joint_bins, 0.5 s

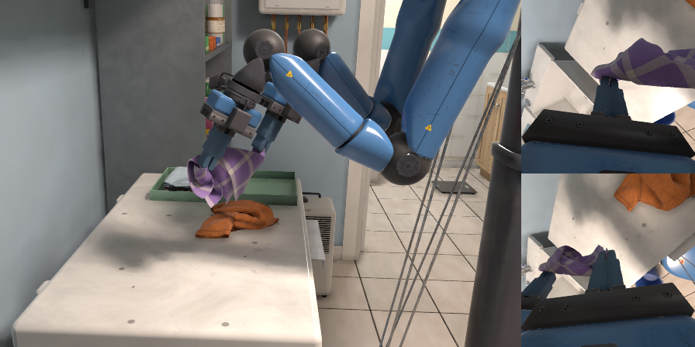R joints -42 14 117 -12 -107 -97, 467 70 243, 44 12 -89, -64 -65 -41, 3. L joints -4 14 118 -9 -106 117, 560 218 243, 44 12 -89, -78 -43 -45, 2. Torso joints 787. Base. Camera 435 1150 502, 3 -96 -29, -100 -4 2

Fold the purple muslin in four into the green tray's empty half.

128 127 129 127 128 77 0 124 132 123 126 128 197 7 128 128 128 128
